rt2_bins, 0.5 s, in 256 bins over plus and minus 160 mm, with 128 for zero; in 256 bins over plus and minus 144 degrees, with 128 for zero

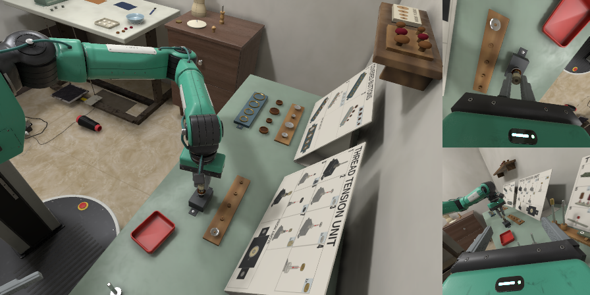R 551 -38 207, 30 95 -7, 94 -30 -17, 110. L 529 378 92, 0 0 -100, -91 -41 0, 19. Camera 795 40 695, -37 59 -72, 79 60 8

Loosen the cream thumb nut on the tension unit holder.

0 128 128 128 128 128 128 0 128 128 128 128 128 183 255
